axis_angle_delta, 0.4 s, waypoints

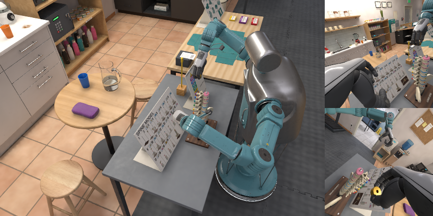R 427 -51 1114, 0 -1 -100, 47 88 -1, 22, tips 15 29 124, 24 65 125, 6 67 125. L 490 312 1118, -21 -43 -88, -82 57 -8, 25, tips 16 -18 107, 16 -75 108, 6 -43 74. Base. Camera 481 1079 1988, 10 -70 -71, -99 -11 -4

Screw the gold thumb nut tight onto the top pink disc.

right position: -4.1 7.6 -1.5; rotation: 0.06 0.02 1.00 10.2; gripper: 0.8; thumb: 0.0 1.2 -0.3; index: -0.1 -0.3 -0.1; middle: 0.1 -0.7 -0.2
left position: 0.0 0.0 0.0; gripper: 2.7; index: 0.0 0.0 0.0; middle: 0.0 0.0 0.0
base: 0.0 0.0 0.0
